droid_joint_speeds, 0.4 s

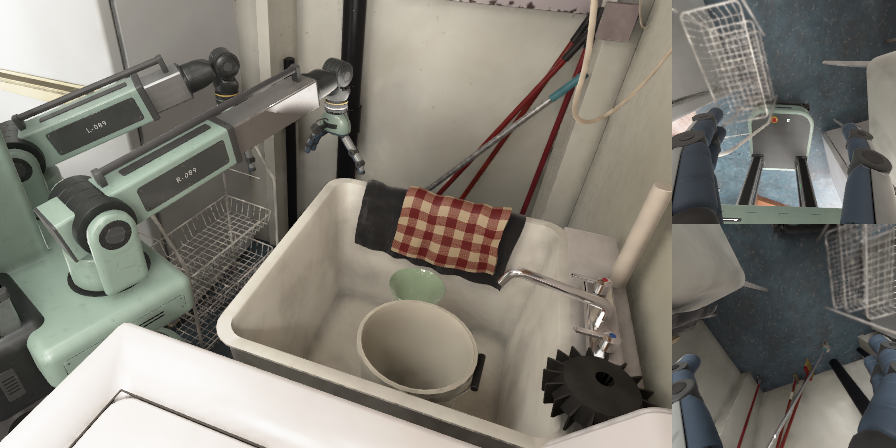R joints 2 101 224 0 -101 -91, 683 -187 848, 0 0 -100, 0 100 0, 126, tips 0 -95 132, 12 92 135, -12 92 135. L joints -22 107 69 0 -107 112, 484 -4 870, 0 0 -100, 0 -100 0, 126, tips 0 75 146, 12 -74 147, -12 -74 147. Torso joints 460. Camera -193 -947 1455, 62 53 -58, 67 -75 3

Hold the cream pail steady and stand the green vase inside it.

[0.34, 0.25, -0.052, -0.01, -0.22, -0.29, 0.00, 0.000, 0.002, 0.002, 0.000, -0.002, 0.001, 0.000, -0.002, 0.001, 0.00, 0.00, 0.000, 0.00, 0.00, 0.00, 0.00, 0.000, 0.000, 0.000, 0.000, 0.000, 0.000, 0.000, 0.000, 0.000, 0.000]
